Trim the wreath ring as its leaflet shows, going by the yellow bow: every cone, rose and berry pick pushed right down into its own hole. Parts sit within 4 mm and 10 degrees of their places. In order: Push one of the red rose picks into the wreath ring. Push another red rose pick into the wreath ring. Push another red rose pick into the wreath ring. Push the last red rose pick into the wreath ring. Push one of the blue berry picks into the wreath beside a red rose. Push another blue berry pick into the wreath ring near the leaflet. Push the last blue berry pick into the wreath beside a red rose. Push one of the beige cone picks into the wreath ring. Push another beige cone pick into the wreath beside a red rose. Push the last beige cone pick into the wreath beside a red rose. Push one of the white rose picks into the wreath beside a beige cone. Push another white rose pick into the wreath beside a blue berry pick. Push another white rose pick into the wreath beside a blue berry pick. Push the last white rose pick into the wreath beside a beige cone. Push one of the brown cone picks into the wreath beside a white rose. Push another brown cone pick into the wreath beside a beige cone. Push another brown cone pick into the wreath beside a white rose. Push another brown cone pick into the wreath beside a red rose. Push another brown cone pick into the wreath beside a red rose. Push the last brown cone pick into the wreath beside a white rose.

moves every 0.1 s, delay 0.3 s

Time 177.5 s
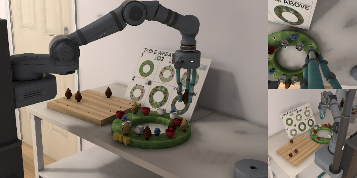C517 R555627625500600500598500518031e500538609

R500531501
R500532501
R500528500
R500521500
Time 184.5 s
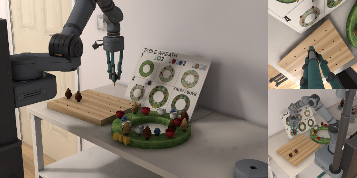C517 R480625697500600501580500440031e460521650

R540500461
R540500461
R540501462
R539501463
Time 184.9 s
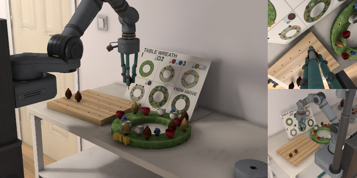C517 R495625682500600501580501440031e469520639

R538502464e519510478
R531504470
R521506479
R511504491
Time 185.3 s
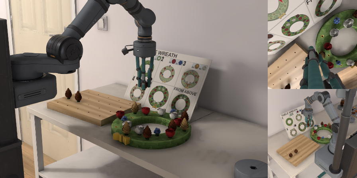C517 R515625664499600500580501440031e478521629

R503502498
hold
hold
R499512499
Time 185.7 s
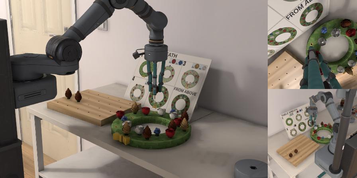C517 R525627654499600501580501440031e483525624

R499524498
R499531499
R500532500
R500528500
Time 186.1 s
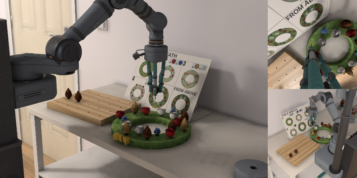C517 R525627654500600500580500439031e484526624

R500521500
R500517500
R500515500
R500509500
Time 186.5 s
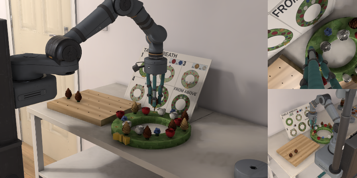C517 R525642654500600500580500439031e487532626

hold
hold
R500501500499500501514
hold
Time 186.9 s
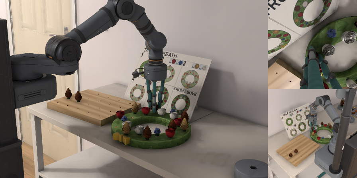C517 R525648654500600500580500439031e489535627

R500500500500500500500
hold
hold
hold
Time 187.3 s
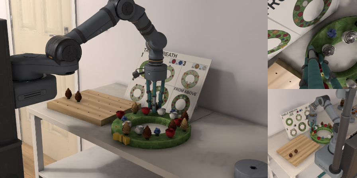C517 R525648654499600500580500439039e489536628

hold
hold
R500488500
R499476500
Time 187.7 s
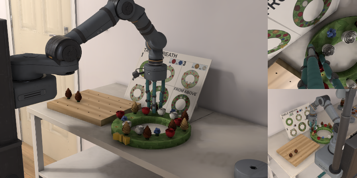C517 R525648654500600500580500439045e489536628

R493465503
R485461506
R471470512
R459483518
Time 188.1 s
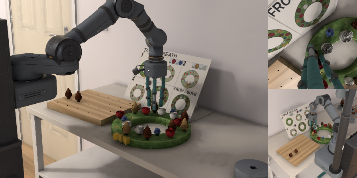C517 R525645654500600500580500439045e488532627

R452493521
R451498521
R452500519e475492508
R451500520
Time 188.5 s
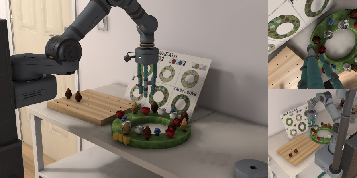C517 R516631657500600500580500439045e477522626

R452500519
R451501521
R452500521
R451500520
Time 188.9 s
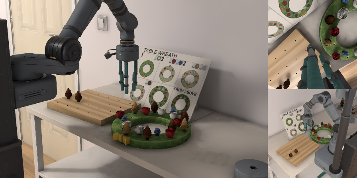C517 R492630667501600500580499439045e466517631

R451500520
R452500520
R452500520
R453501519
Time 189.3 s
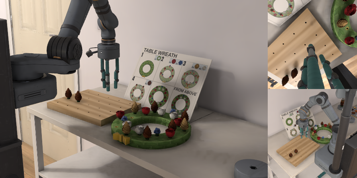C517 R471630675501600500580499439045e455514636

R453503519
R456506519
R467510514e484509514
R480513508
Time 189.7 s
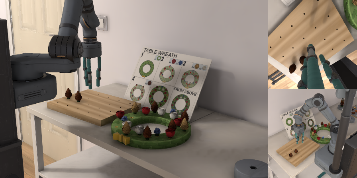C517 R449630684500600500580499439045e444514643

R492509503
R498503501
hold
hold
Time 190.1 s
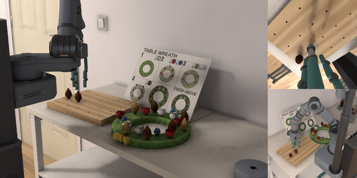C517 R435634690501600499579499439045e436517650

R501508499
R501517499
R501523500
R500523500
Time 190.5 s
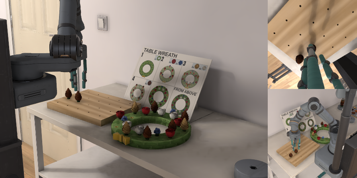C517 R434635690500600500580500439045e436517650

R500520500501500500500
R500516500501500500481
R500509500
R500504500
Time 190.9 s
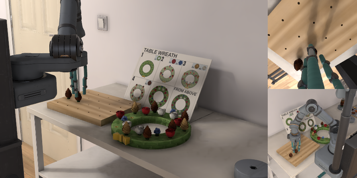C517 R434644690500600499579500439045e436522655

R500501500
hold
R500500500
R500500500500500500494
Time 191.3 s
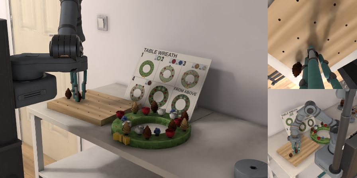C517 R434648690500600500579500439036e436525657

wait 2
R500490500
R500479500
R501468499
R504461497
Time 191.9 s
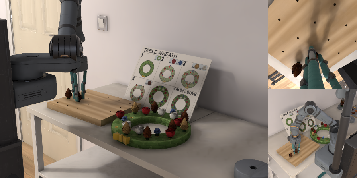C517 R434648690500600500579500439031e436525657

R514460489
R525465480
R534478472
R539491468
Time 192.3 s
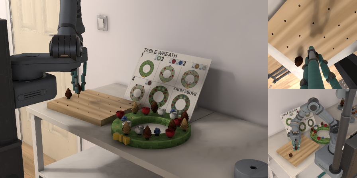C517 R435635689500600501580501439031e437517650

R541498466
R542500466
R542500465
R542500465
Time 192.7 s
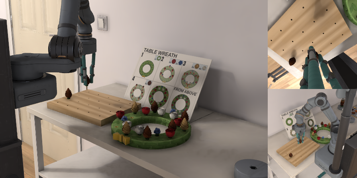C517 R448625678499600501580501439031e444510636

R542500466
R542500466
R541500467
R541500467e517505479
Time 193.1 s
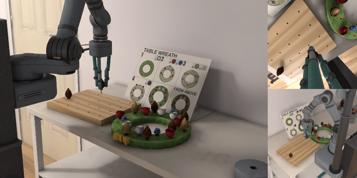C517 R464625665499600501580501439031e452508625

R541501467e517506478
R538502468
R531504475
R521506483
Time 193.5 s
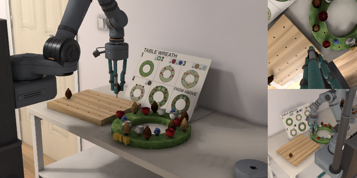C517 R483625651499600501580501439031e460509616

R511504492
hold
R500500500
hold
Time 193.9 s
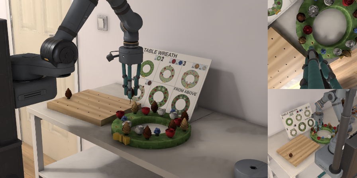C517 R498626639499600501580501439031e467512610

R500501500
R500509500
R500518500
R500525500
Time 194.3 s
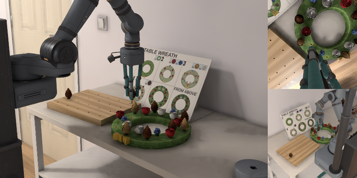C517 R500627637500600500580500439031e467512610

R500527500
R500525500
R499522500
R500518500
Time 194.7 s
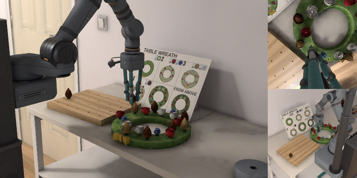C517 R500634637499600500579500439031e471516612

R500514500
R500512500
R499512500
R500507500
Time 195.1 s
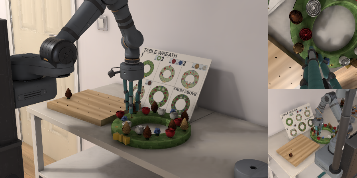C517 R500643637500600500580500439031e475521616

hold
hold
R500502500499500500514
R500501500
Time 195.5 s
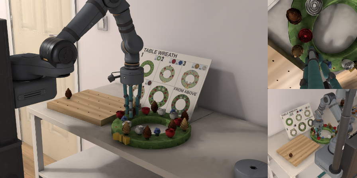C517 R500648637500600500579500439032e477524617

hold
hold
hold
hold
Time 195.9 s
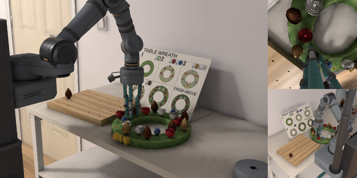C517 R500648637500600500579500439036e477524618

hold
hold
R500488500
R499475501
R494464505
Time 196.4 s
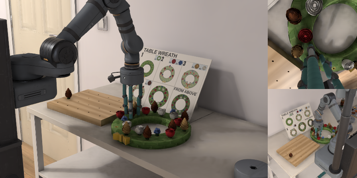C517 R500648637500600500579500439045e477524618

R486460511
R474470521
R464484530
R459495535
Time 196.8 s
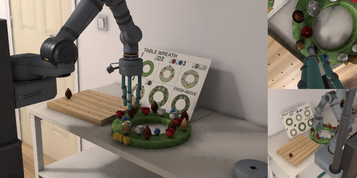C517 R499639638500600500579500439046e472518615

R459499535e480499520
R458500534500501501500
R458500534
R458500535
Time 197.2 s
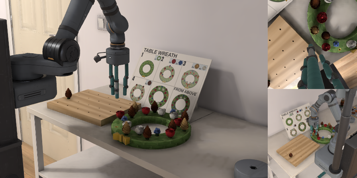C517 R482630652500600499579499439046e461511619

R458500535501501500500
R458500534
R458500534
R459500534
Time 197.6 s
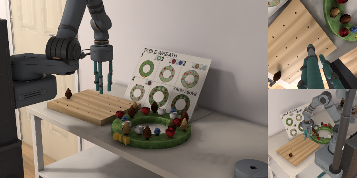C517 R464630666500600499579499438046e452511629

R459500535500500501500
R459501534500501501500
R459501534
R460503533
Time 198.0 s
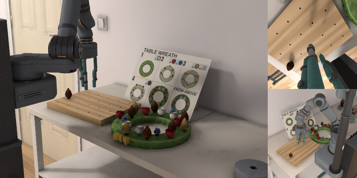C517 R446630681501600500578499437046e443512640

R462506531e480512523
R471511524e484513520
R483513514501501501500e491512515
R493509507
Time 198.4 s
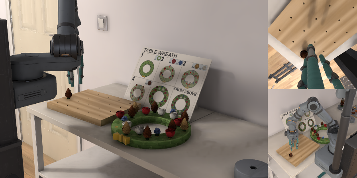C517 R427631695500600499577499437046e434515652

hold
hold
hold
R500508500
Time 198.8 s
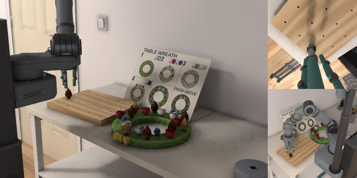C517 R421635701500600499577500436046e428520659

R500517499
R500522499
R500523500
R500520500
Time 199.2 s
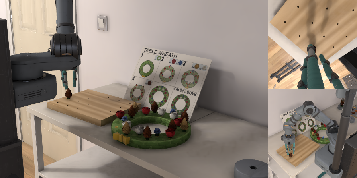C517 R421637700500600500577500436045e428521659

R500515500501500500481
R500509500
hold
R500501500
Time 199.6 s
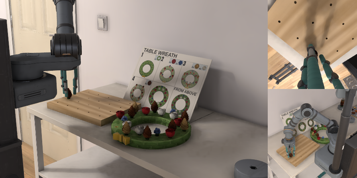C517 R421646700500600499577500436046e428527664

hold
hold
R500500500500500500493
hold
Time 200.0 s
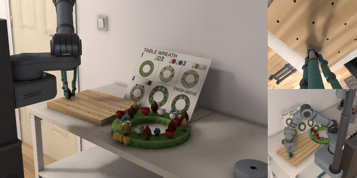C517 R421648700500600500577500436033e428528664

hold
R500491500
R501479500
R501467498
R503460495
R511460485
R519465473
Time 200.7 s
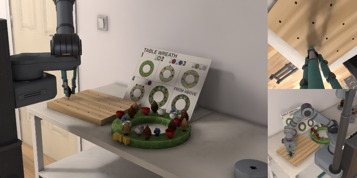C517 R421646701500600501577501436032e428525662

R525478463
R529491457
R531498455
R532500455
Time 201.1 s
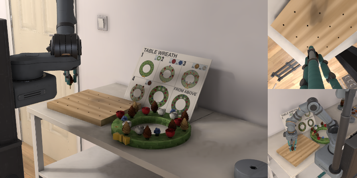C517 R424629696500600501577501436032e432514650

R531500455
R531500456
R531500456499500499500
R531500455
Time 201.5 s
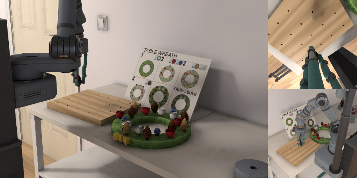C517 R439625675499600501577501436032e439508634

R531500455
R531500455
R531500455e508500467
R531500455e507503467
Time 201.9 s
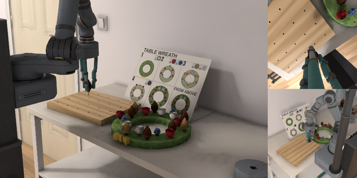C517 R453625656500600501577501436032e444505619

R531500455e507501470
R531500456e508502473
R531501458
R529502459
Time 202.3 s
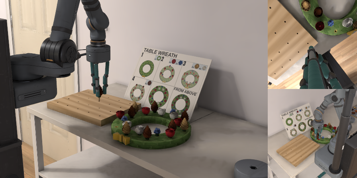C517 R466625637500600501577501436032e448504605

R523504467
R516506477
R508504489
R503501497
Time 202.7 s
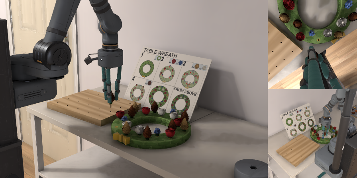C517 R478625620499600501577501436032e453505594

R500500500499500500500
hold
hold
R501512500
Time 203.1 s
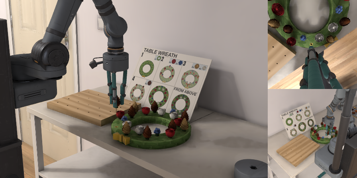C517 R484627612500600501577500436032e455506591

R501525500
R500532500
R500532500500500499504
R500526500
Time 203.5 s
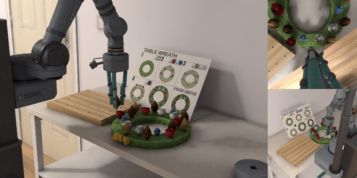C517 R484629612500600500577500436032e457507592

R500520500
R500517500
R500515500
R500508500
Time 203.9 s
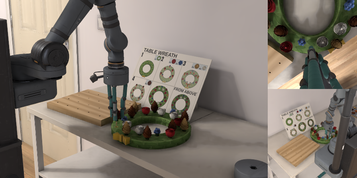C517 R485642612500600500577500436032e466514599

hold
hold
R500502500500500501513
hold
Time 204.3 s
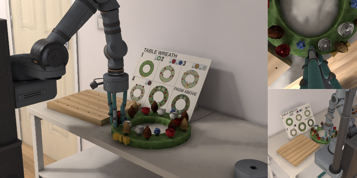C517 R484648612500600500577500436033e469518601

hold
R500499500
hold
hold
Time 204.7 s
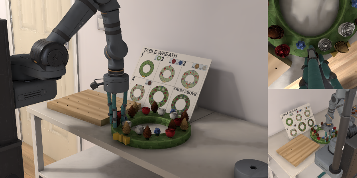C517 R484649612500600500577500436040e470519601

R500495500
R500486500
R500475500
R500465500
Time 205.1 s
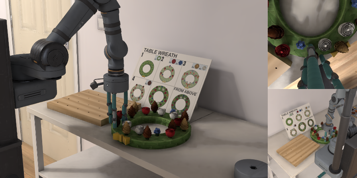C517 R484648612500600500577500436045e470518601

R500459500500500500540
R500456500500500500540
R500456499500500500540
R499458500499500501540
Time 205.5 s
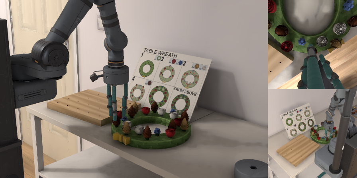C517 R485638612500600500577500436045e463511597

R500464500499500501540
R501472500499500500540
R500483500500500500540
R500493500500500501540
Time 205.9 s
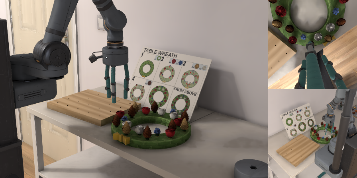C517 R484619612501600501577500436067e450503588

R501499500499500501534
hold
R500501500500500500500
hold
